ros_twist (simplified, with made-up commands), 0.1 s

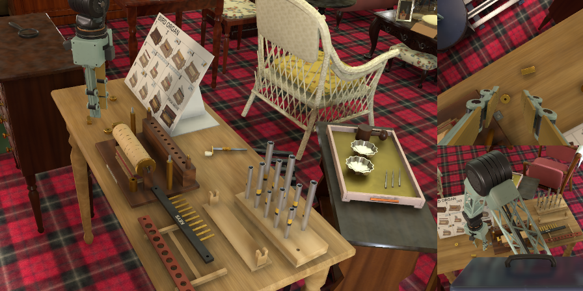R 657 281 873, 0 -1 -100, 63 78 -1, 46. Camera 295 -1013 1648, 44 69 -57, 86 -50 7

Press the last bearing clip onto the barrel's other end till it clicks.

twist: {linear: {x: -0.014, y: 0.159, z: -0.077}, angular: {x: -0.02, y: 0.01, z: 1.02}}
gripper: {position: 0.046}
